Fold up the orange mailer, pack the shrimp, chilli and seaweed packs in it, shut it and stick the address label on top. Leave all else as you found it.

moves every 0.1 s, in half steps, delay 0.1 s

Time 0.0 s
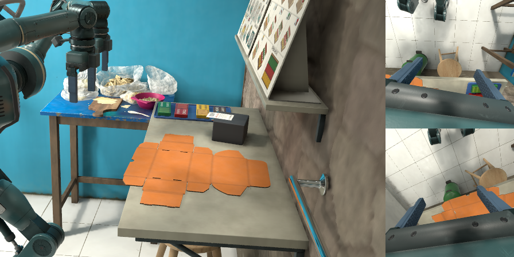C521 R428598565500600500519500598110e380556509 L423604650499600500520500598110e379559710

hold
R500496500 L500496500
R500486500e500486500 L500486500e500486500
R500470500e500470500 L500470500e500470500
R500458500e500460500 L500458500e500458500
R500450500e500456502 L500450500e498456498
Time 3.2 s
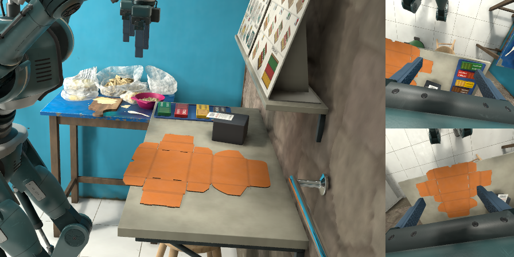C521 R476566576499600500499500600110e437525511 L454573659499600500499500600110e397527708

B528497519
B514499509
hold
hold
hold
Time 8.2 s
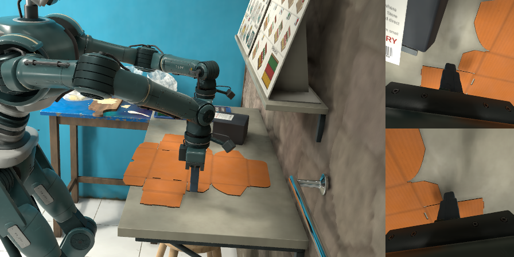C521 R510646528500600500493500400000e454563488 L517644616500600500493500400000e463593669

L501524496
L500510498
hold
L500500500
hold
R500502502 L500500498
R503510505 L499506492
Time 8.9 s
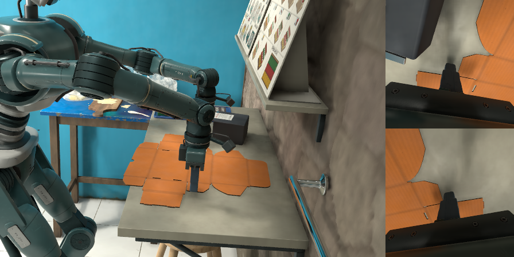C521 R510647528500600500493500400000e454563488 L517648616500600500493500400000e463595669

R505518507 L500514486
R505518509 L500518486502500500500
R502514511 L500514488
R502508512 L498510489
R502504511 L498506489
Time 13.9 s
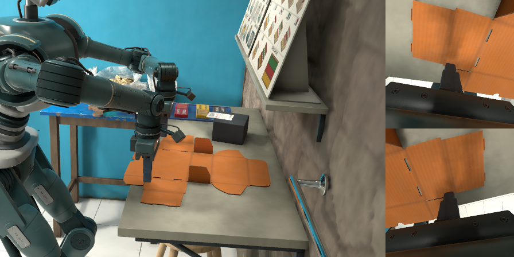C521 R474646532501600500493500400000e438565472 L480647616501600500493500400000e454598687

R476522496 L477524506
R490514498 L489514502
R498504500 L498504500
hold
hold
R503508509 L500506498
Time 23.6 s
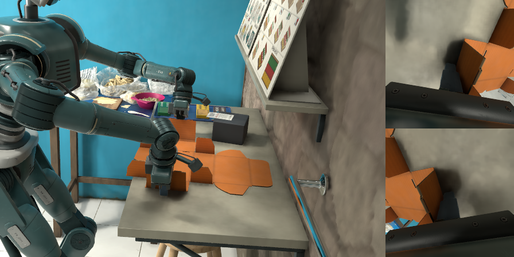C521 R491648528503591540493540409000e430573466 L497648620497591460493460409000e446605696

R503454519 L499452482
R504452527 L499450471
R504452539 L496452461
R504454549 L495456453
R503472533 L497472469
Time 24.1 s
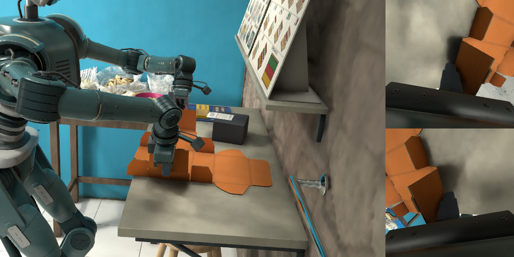C521 R492634537503592540493540409000e432569468 L496635611497592460493460409000e451600691

R499498494 L501498506498500500500
R501514458504500499500 L499514542496500499500
R505520432510500500500 L495520568490500500500
R519514430 L479514569
R543506446499498504500e517498509 L455506554501500496500
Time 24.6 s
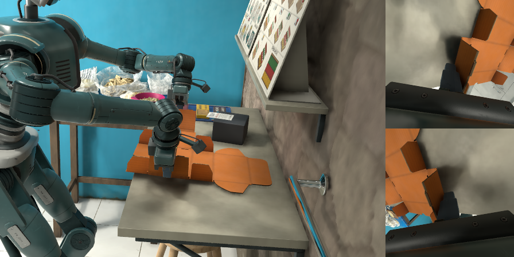C521 R494637525503589545493545411000e427572465 L494638623497590456493455411000e443601700

R561500471489496508500e559484534 L437498528511498492500
R569496489480496513500e584478554 L431496511520496487500
R562490506473496516510 L440494496525494482510
R549486522469496515508 L456490483526494480507
R536484540469496515514 L470488473524494478510
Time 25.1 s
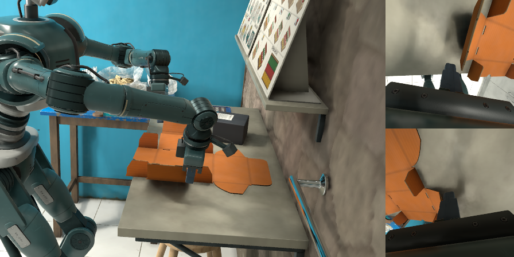C521 R509635524491596527493526404006e447567479 L478636625512595472492473404005e438598706

R526484553471498514500 L481488465522494475500
R517486568473498514514 L487488455521496473509
R512490579477498515500 L492490448517496470500e555496438
R508494578484500514507 L495492441515496470509
R507498560488500510500 L498494435513498470500
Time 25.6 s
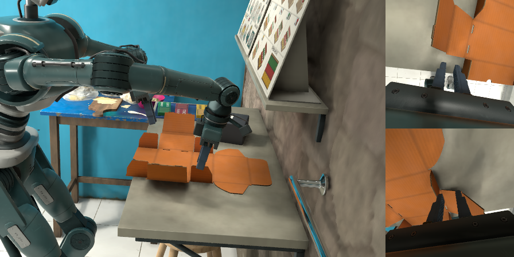C521 R514632542477597505493503400030e463564502 L475633612538592490492493401026e452598691

R504498537493500507500 L498494435511500471504e548496417
R502500514 L498496449507500479500e537482433
L499498469504498486500e525476459
R500500500 L500500488
hold
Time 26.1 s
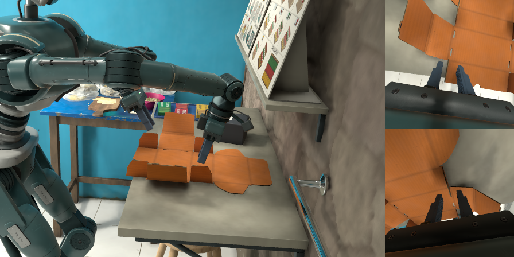C521 R514632547474597501493500400030e465564508 L475632601553585496493500400030e460595677

hold
R500500500
R500504500 L500504500
R500512500502498502500 L500512500500500498500e501496504
R502526500501498504497 L500524502499500494497e500496502
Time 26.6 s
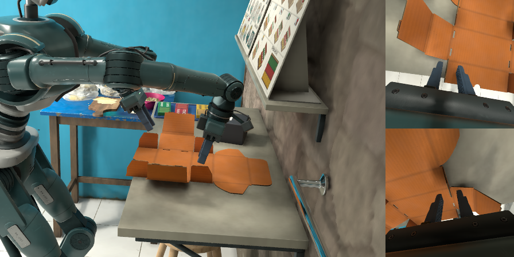C521 R514633547474596502493500400030e466565508 L475634601554584496493500400030e460594677

R502538502501498506500 L500534502500500490500
R502544502499498508500 L500542502500498488496e496518499
R501546504499498508500 L500544500498498488500e499508496
R501540504501500506497 L502536500498498488500e503498494
R502530502501500504500 L500526502499500492500e501500496
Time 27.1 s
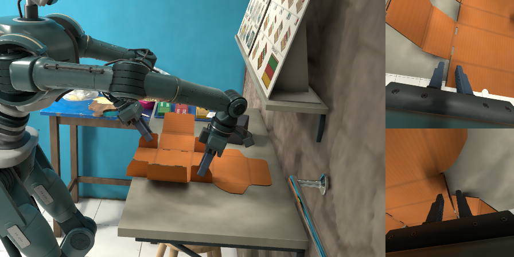C521 R515644548467594502495500400024e468573514 L475644601562578496494500400025e460596676

R502518500 L500516502501500496500
R500508500500498502500
hold
R500498500500500500500
R500498500500502500486 L500500500500500500486
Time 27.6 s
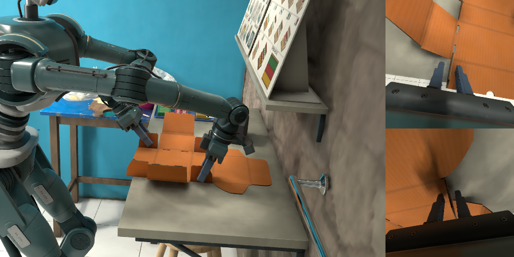C521 R515646548466594502495500400023e469575516 L475646602564577496494500400024e460597676

hold
hold
hold
R500500500500500498491 L498500500500500500490
hold
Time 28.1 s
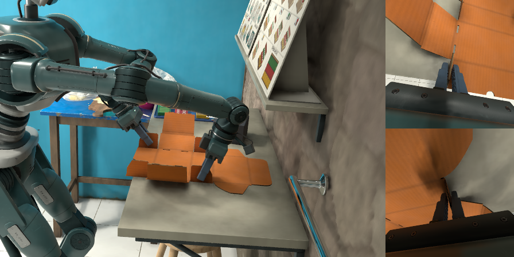C521 R515646548466594502494500400003e469574515 L475646601564577496494500400003e460597676

hold
hold
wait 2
L500500500501500504500
L502498500502500512500
L504496501502500523500
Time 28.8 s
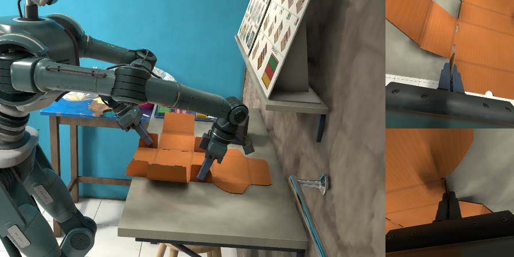C521 R515646548466594502494500400002e469574515 L475645601559581496494500400002e460596676

L506494501501500531500
L506494501503500533500
L506494501502500535500
L506496501502498535500
L506496501502498537500
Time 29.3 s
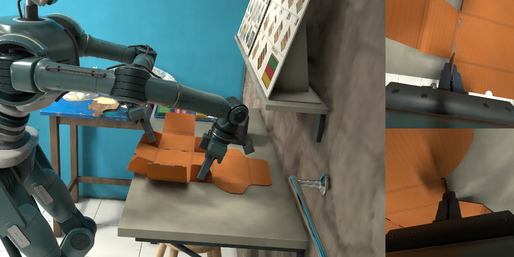C521 R515646548466594502494500400002e468574515 L477644601532595498494500400002e460593678

L508498501502500537500
L508498501504500535500
L508498499504500535500
L508500499502500535500
L508500501502498537500
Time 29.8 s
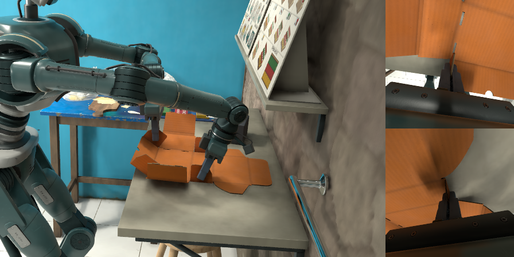C521 R515646548466594502494500400002e468574515 L480643601503600500494500400002e462592675

L508500501502500537500
L508502499502500535500
L508502499502500535500
L508502499502500535500
L508502499502500535500e510496463
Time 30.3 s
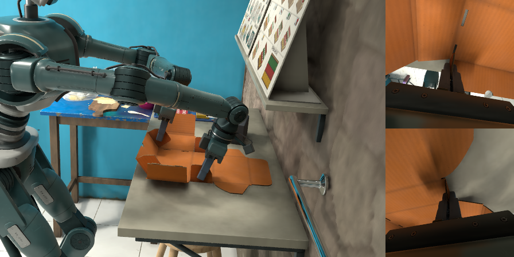C521 R515646548466594502494500400002e468574515 L482643601467594501494500400002e464593667

L508504501502500535500e513488458
L508504501503500533500e511486457
L506502501502502527500e508490461
hold
L500502500502500502514
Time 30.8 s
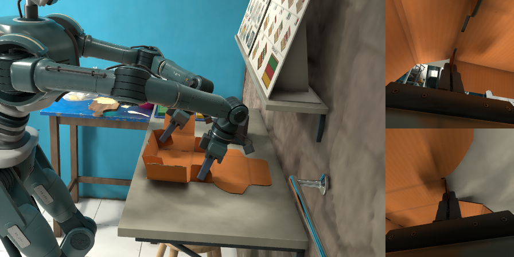C521 R515646548466594502494500400002e469574515 L484643601447585503494500400003e466590658

hold
hold
hold
L502492500498500500504
L506482499499500496500e504482503
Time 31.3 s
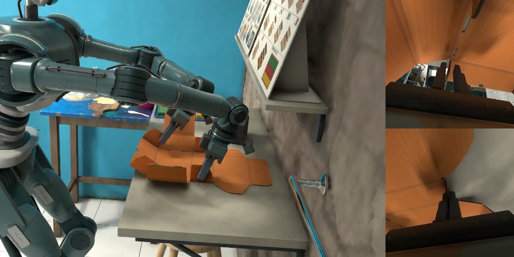C521 R515646548466594502494500400002e468574515 L484643601447585503494500400020e466590658

L514470500499502492511e506462503
R500500500 L518456499498504488500e505448507
L518452499496508485512e503452509
L514458500494514485500e500466510
R500500500499498496500 L508470499492522485508e498476514
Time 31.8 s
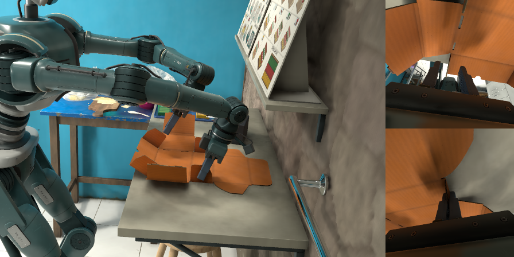C521 R515646548466594502494500400002e469574515 L488632601458591504487498401041e467579660

R500498500498498488500 L504484501490528486500
R498494500500500478500 L500488502490532486507
R498492500499500471500 L500490502490532486500
R496492499497500467500 L500490500488532486507
R496492499498500465500 L500490502488532488500
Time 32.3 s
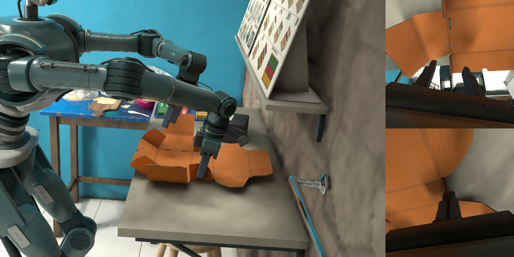C521 R514644548489599500495499400002e465567505 L488628601473596504456492411062e466576664

R496492501499500465500e474462459 L500490500490532488507
R496494501499500465500 L500490500490532486500
R494494501498500465500 L500490500490532486506
R492494501498498465500 L498492500490532488500
R492494501498498465500e478488470 L500496502494532489506
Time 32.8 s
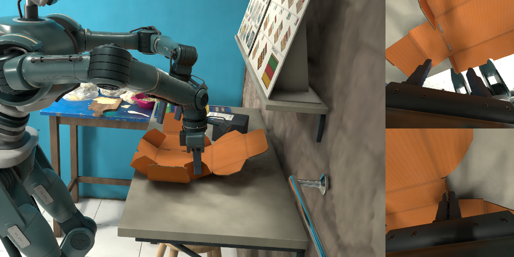C521 R512642548521598499495500400002e458559496 L488626601485599502430491429079e465575669

R492496501498500465500e480498471 L500500500496534489500
R492496501498500465500e482508471 L502502500498534489506
R494496501499500465500e484522471 L500504500497534491500
R494498501498500465500 L500506502497534491505
R492498499498500465500 L500506500500536490500
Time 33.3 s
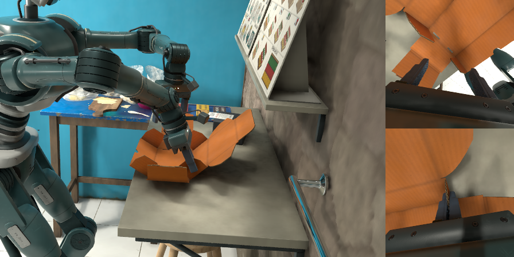C521 R510641548548588497495500400002e454561488 L488626601494600502412496453092e465575671

R492498499498500465500 L502506500500534490506
R492500499498500465500 L502504500500534490500
R494500501498500473500 L500506500500534490505
L502506500498534489500
L500506500497534491505
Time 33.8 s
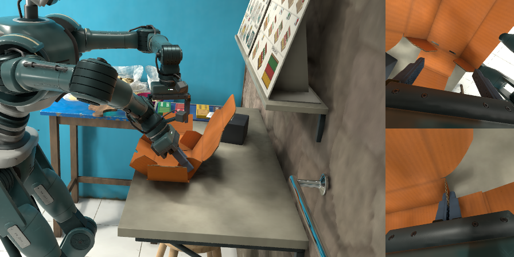C521 R508641548568574497495500400002e453566486 L488628601505600502401505484103e464575673

L500504500499532492500
L500504498499526494500
L500502498499518496500
L500502500500510498500
L500500500500504498500
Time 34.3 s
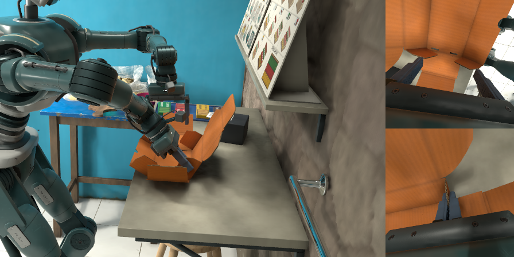C521 R508641548567574497495500400002e453566486 L488629601510599499401510506108e463575675

hold
hold
hold
L496512501501498496500
L494522501499496492500
L496522501
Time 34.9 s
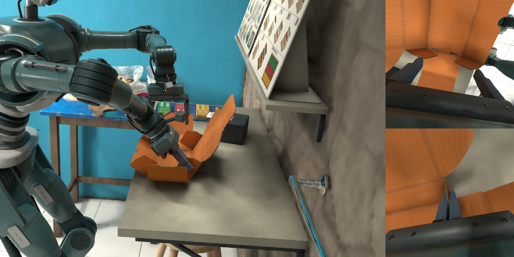C521 R508641548567574497495500400002e453566486 L488630601513599499401513505108e463576675

L504518501
L510512500
R500500500500500498500 L516506499502500502500
L522506500501500506500
L524508500500500510500
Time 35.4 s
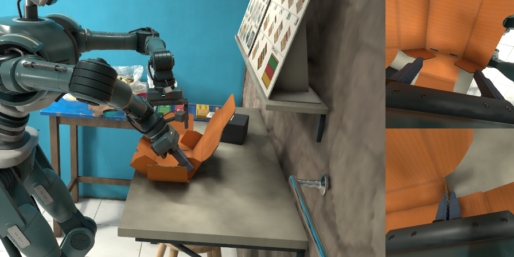C521 R508641548568574496495500400002e453566486 L489633601512599500401512505109e464577674

L518512501500500514500
L510514500500500514500
L506512499
R502500500500500498514 L504510501500498500500
hold
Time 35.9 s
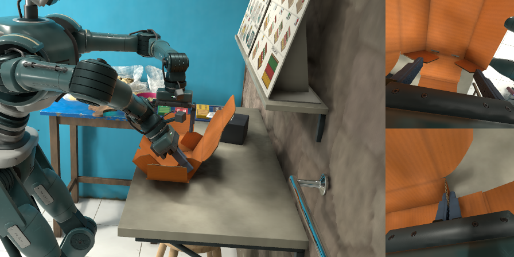C521 R508641548567574496495500400002e453566486 L492633601500600500400500505108e464578672

R502500500
hold
R500498500
R492484501
R484466499
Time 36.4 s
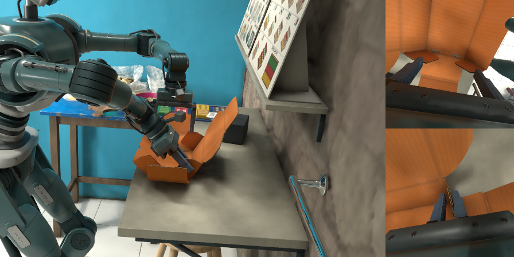C521 R507640548568573496495500400016e452566485 L492633601500600499400500504109e464578672

R472446496502500502500
R462434486505498509500e455462464 L500510500502500500493
R459436467509498518500e432464446
R461446451514498525500 L502510500500500502482
R471462441520496528500 L502510500500500502500
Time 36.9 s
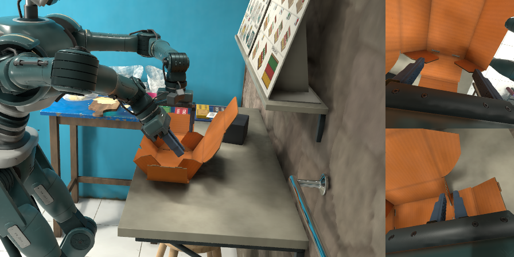C521 R498625543561579501496505400016e437558473 L492633601500600500400500504099e464578671

R482476436524494526504 L502510498502500502484
R497492433527494523500 L502512498501500504500
R507504432529494521506 L502512498501502504484
R513510433531494519500 L502512500501502504500
R514514437532494517504 L502512500501500506484
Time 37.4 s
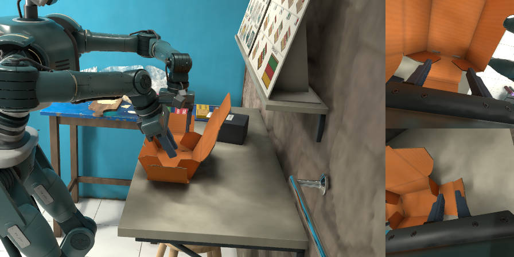C521 R497621524540587528497532405024e416567461 L493634601497600500400497505067e465579670

R518526450530492517500 L504512501
R520542465529492519503 L504512499499500506485
R521554485530492515500 L504514499
R518560501527492510500 L502514498501500504487
R510552512519494507500 L502514498501500504500
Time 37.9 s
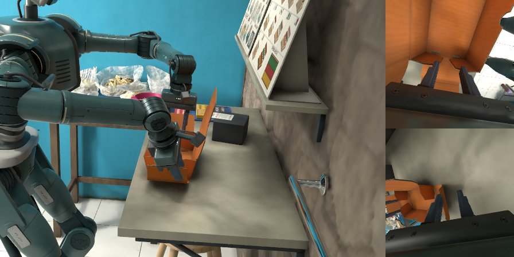C521 R502632516526580554497556417031e419571461 L494635600493600500400493504035e465579668

R506540515514496504500e523506508 L502514498501500504488
R502520512e515498506 L502516498499500504500
R501508506502500500500 L502516498500500502489
R500500500 L502518500
L502516498
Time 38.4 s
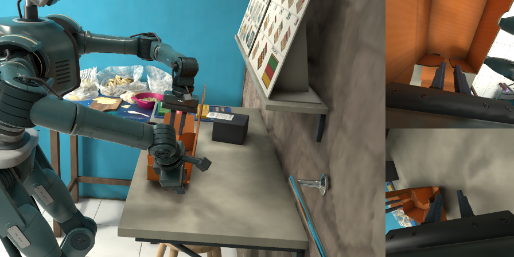C521 R503638518523577559497562421031e422572463 L495636600491600500401491504014e465581667

hold
hold
hold
hold
R503504521513502496509
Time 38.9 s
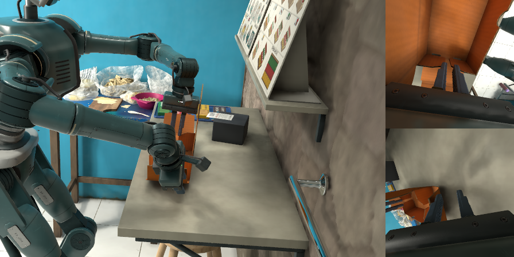C521 R502637518523577559497561421031e422572463 L495636600491600500400491504014e466581667

R504506541524506492518
R504504551526510488500
R506498554522512487511
R505494556516514486500
R505494556510516485500
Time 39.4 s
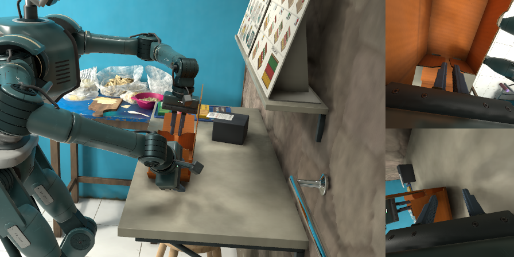C521 R503637531537561570498576435054e420576462 L495636600491600500400491504013e466581667

R504488551504518486500
R504484549502516486500
R504480549500514488500
R505480547500512490500
R503484529e526456514
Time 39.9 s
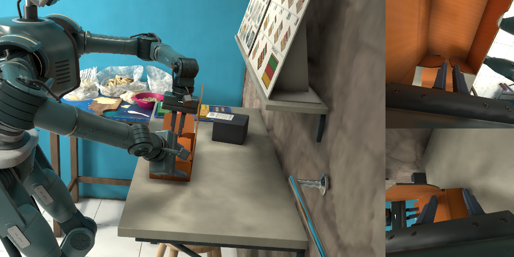C521 R504632545555553565498578438054e424569464 L495636600491600500400491504013e466581667

R502494511500502498500e508490503
Re495516493
hold
hold
R502502498e485538490
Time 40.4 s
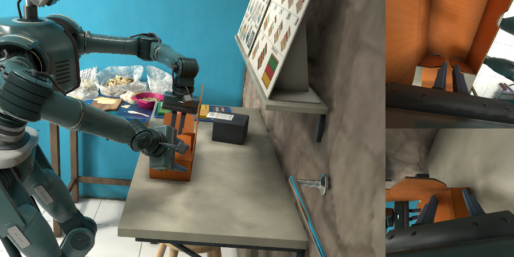C521 R504631546555552565498578438054e425569464 L495636600491600500401491504013e466581667

Re480550487
Re485536492
Re490526496 Le498508500
Re488526496
Re492524499 Le500500500
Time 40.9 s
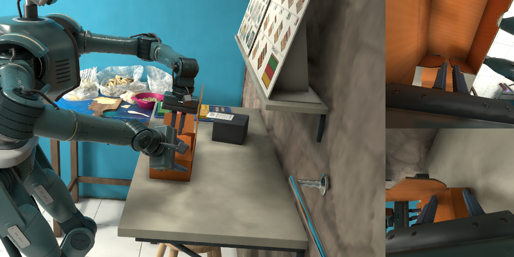C521 R504632545555552565498579438054e421579462 L495636600491600500400491504013e465581667

Re492524499
Re492522499
Re492520499
R502502500e494524501
Re492526501
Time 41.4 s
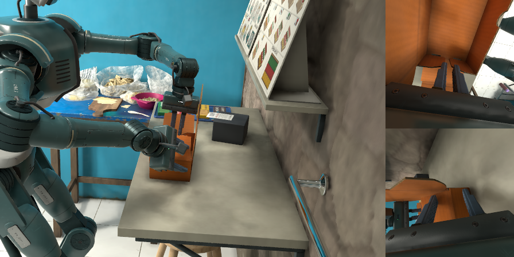C521 R504631545555552565498579438054e418585462 L495636600491600500400491504013e466580667

Re494522501
Re494520501
R502502500498500500500e495524503
Re493526503
R500504510494502501489e501528506
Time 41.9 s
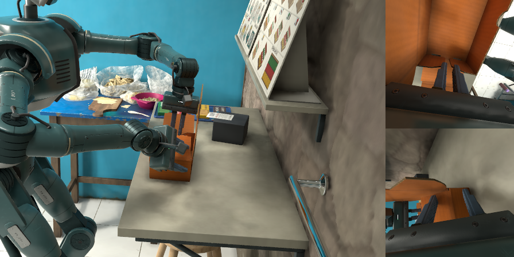C521 R504631545555553565498578438054e416591462 L495636600491600500400491504014e466580667

R503504531486506498500e518536515
R504508539477508494500e531536521
R506514527468506495507e537528522
R505518517466504497510
R504524513465502501500
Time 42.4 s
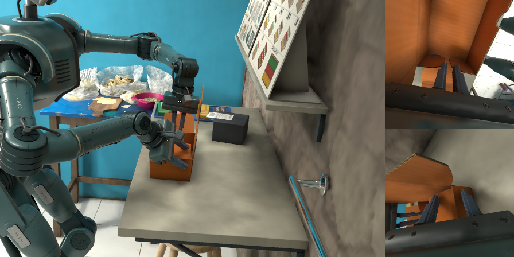C521 R504634552561563548497562422053e423599467 L495636599491600500400491504014e466580667

R503524509463500502500
R503524507463498502500
R501522504465498502496
R502520502465500504500
R501520504465500506496
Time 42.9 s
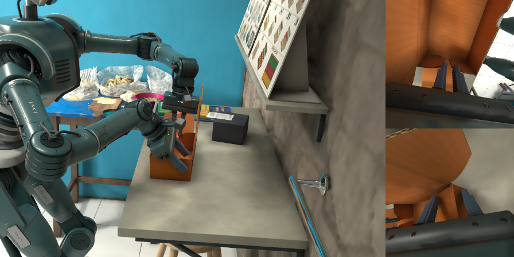C521 R504639553560576524497532405049e434604475 L495636600491600500400491504014e466580667

R502520502466498509500
R502520500468498509490e541498533
R503520496468498509500
R501518496475498506490
R501514492485498504490
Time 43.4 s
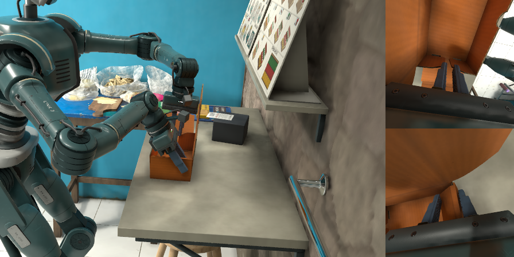C521 R504642551556583498495500400029e444604483 L495636600491600500400491504014e466580667

R501510492493498503490
R500506490489498502500
R500504488481500503490
R501502482473502504490
R500506478471502505490
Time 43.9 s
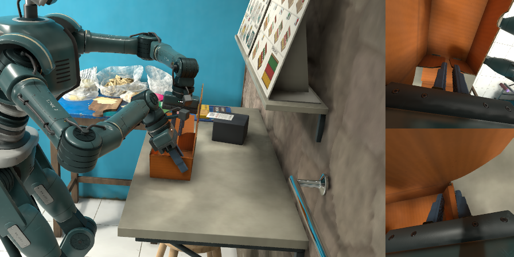C521 R504641551556583492498492400026e446603485 L495636600491600500400491504014e466580667

hold
hold
R504510490489502502490
R503514494
R503524496493500503500 L500516502
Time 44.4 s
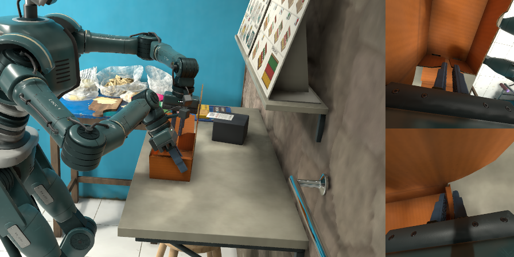C521 R504642548555582485496485401015e447603486 L495636599491600500400491504014e466580667

R502532498
R502538498
R502540498
R504538499
R504540499
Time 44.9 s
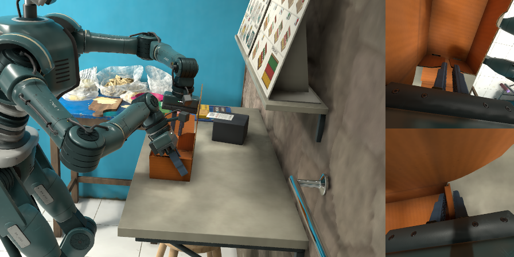C521 R504644548556582485496485401017e447604486 L495636599492600500400492504013e466580667

R504540499495500505511
hold
hold
hold
R508526499
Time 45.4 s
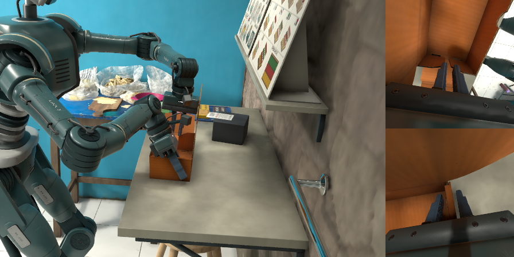C521 R504646548552584485498483401028e447604486 L495637599492600500400492504013e466580667

hold
R508526499
R508516501499502492500
R506502501503502492500
R506490503509502491500
R504482503515502492500
R502486500513502494500
